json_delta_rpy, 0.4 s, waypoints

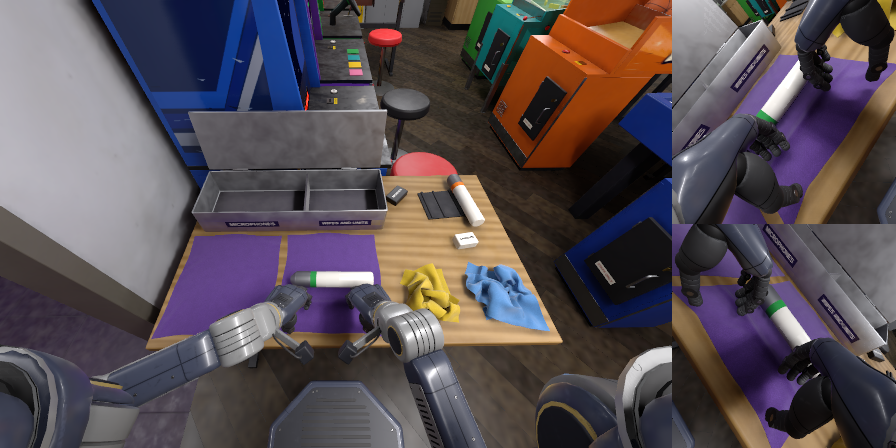R 314 -57 31, 1 1 -100, 90 43 1, 46, tips 15 16 124, 21 77 126, 4 77 126, -13 77 122, -28 79 109. L 313 93 30, 1 -1 -100, -91 41 -1, 45, tips 15 -16 124, 21 -77 126, 4 -77 125, -12 -77 121, -28 -79 110. Base. Head 0 52. Camera 106 1 659, 61 0 -79, 0 -100 0

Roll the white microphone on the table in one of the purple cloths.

{"right": {"position": {"x": 5.4, "y": 1.3, "z": -3.9}, "rotation": {"roll": -0.6, "pitch": 0.7, "yaw": 0.0}, "thumb": {"thumb_x": 0.0, "thumb_y": 0.2, "thumb_z": 0.2}, "index": {"index_x": -0.5, "index_y": -0.2, "index_z": -0.4}, "middle": {"middle_x": 0.0, "middle_y": 0.5, "middle_z": 0.1}, "ring": {"ring_x": -0.2, "ring_y": 0.8, "ring_z": -0.1}, "little": {"little_x": -0.3, "little_y": 0.8, "little_z": -0.5}}, "left": {"position": {"x": 6.8, "y": -0.4, "z": -3.1}, "rotation": {"roll": 0.3, "pitch": 0.9, "yaw": 0.0}, "thumb": {"thumb_x": 0.1, "thumb_y": 0.4, "thumb_z": 0.3}, "index": {"index_x": 0.1, "index_y": -0.5, "index_z": 0.1}, "middle": {"middle_x": 0.0, "middle_y": -0.4, "middle_z": -0.1}, "ring": {"ring_x": 0.0, "ring_y": -0.8, "ring_z": -0.1}, "little": {"little_x": 0.7, "little_y": -0.7, "little_z": -0.5}}}
